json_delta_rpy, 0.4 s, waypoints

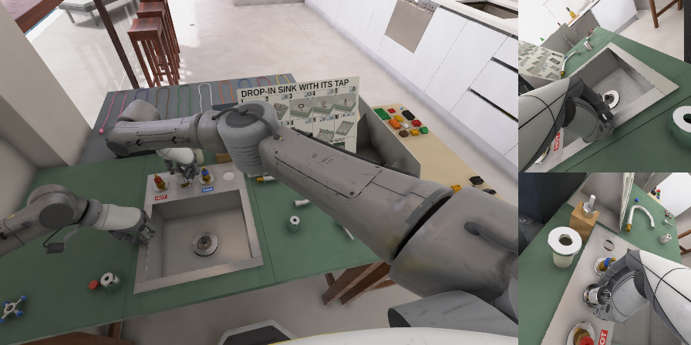R 662 140 911, 6 30 -95, -20 -93 -31, 33, tips 14 25 134, 26 74 135, 7 75 136, -11 47 60. L 465 259 869, 0 -1 -100, 0 100 -1, 5, tips 17 -40 135, 26 -61 135, 7 -62 135, -11 -44 71. Base. Head -12 50. Camera 130 -13 1495, 63 -14 -77, -21 -98 0

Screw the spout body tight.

{"right": {"position": {"x": 0.2, "y": 0.7, "z": 0.1}, "rotation": {"roll": -0.2, "pitch": 0.1, "yaw": 27.2}, "grip": 0.39, "thumb": {"thumb_x": -0.7, "thumb_y": -4.4, "thumb_z": 0.1}, "index": {"index_x": 0.0, "index_y": 3.8, "index_z": 0.1}, "middle": {"middle_x": -0.1, "middle_y": 4.1, "middle_z": 0.1}, "ring": {"ring_x": 0.0, "ring_y": 0.1, "ring_z": 0.0}}, "left": {"position": {"x": -0.4, "y": 0.8, "z": -5.5}, "rotation": {"roll": 0.4, "pitch": 0.1, "yaw": 0.1}, "grip": 0.08, "thumb": {"thumb_x": 0.4, "thumb_y": 0.1, "thumb_z": 0.0}, "index": {"index_x": 1.1, "index_y": -6.8, "index_z": 2.2}, "middle": {"middle_x": 0.1, "middle_y": -0.2, "middle_z": 1.1}, "ring": {"ring_x": 0.0, "ring_y": 0.0, "ring_z": 0.1}}, "base": {"forward": 0.0, "left": 0.2, "turn_left": 0.0}, "head": {"pan": -0.1, "tilt": -0.1}}
